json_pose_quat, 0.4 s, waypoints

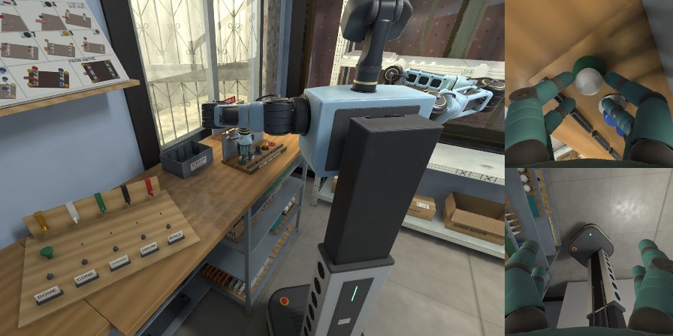R 347 -301 271, 0 0 -100, -68 -73 0, 112, tips 19 -66 131, 19 66 131, -19 66 131, -19 -66 131. L 526 278 61, 0 0 -100, 98 18 0, 34, tips 19 25 131, 19 -25 131, -19 -25 131, -19 25 131. Base. Camera -593 416 676, 84 -13 -52, -16 -99 0
{"right": {"position": [0.347, -0.301, 0.271], "rotation": [0.001, -0.930, 0.368, 0.001], "gripper": 0.112, "thumb": [0.019, -0.066, 0.131], "index": [0.019, 0.066, 0.131], "middle": [-0.019, 0.066, 0.131], "ring": [-0.019, -0.066, 0.131]}, "left": {"position": [0.526, 0.278, 0.061], "rotation": [0.002, -0.642, -0.767, 0.000], "gripper": 0.034, "thumb": [0.019, 0.025, 0.131], "index": [0.019, -0.025, 0.131], "middle": [-0.019, -0.025, 0.131], "ring": [-0.019, 0.025, 0.131]}, "base": [0.000, 0.000, 0.000]}

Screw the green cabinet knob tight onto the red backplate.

{"right": {"rotation": [0.000, -0.930, 0.368, 0.001]}, "left": {"position": [0.539, 0.286, 0.061], "rotation": [-0.002, -0.183, -0.983, -0.003]}}
